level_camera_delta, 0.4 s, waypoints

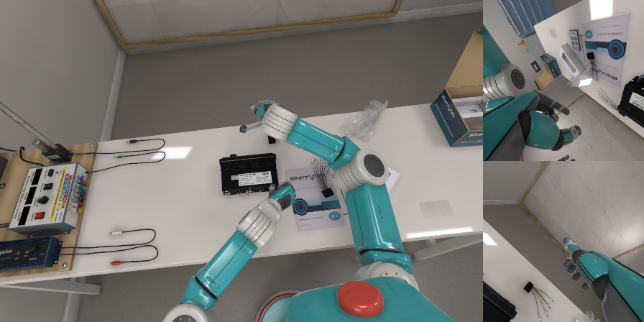R 18 562 432, -11 98 16, -2 -17 99, 0, tips 42 63 53, 15 53 69, 3 55 73, -9 52 70, -21 45 60. L 48 597 259, -16 52 84, -99 -10 -12, 10, tips 9 -17 82, 10 -45 83, 4 -29 49, -6 -27 44, -14 -25 40. Camera 808, -6 87 49, 100 7 0

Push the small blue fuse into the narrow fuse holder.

R500609500500500500500i500500500m500500500r500500500l500500500 L500608500500500500501t500500500i500500500m500500500r500500500l500500500
